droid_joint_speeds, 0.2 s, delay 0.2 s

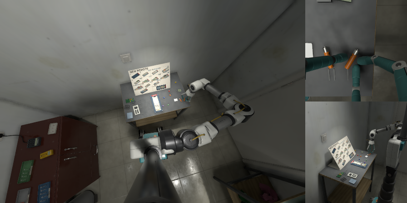R joints 98 79 -120 98 -93 67 -46, 426 -438 20, 0 0 -100, -41 -91 0, 15, tips 0 -24 199, 8 4 200, -8 4 200. Torso joints 393. Base. Camera 46 -19 1072, 36 -4 -93, -14 -99 -1

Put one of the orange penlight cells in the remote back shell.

[-0.01, -0.01, 0.00, -0.01, 0.00, -0.01, 0.00, 0.91, 0.000, 0.000, 0.000, 0.000, 0.000, 0.000, 0.000, 0.000, 0.000, 0.000, 0.000, 0.000, 0.00]
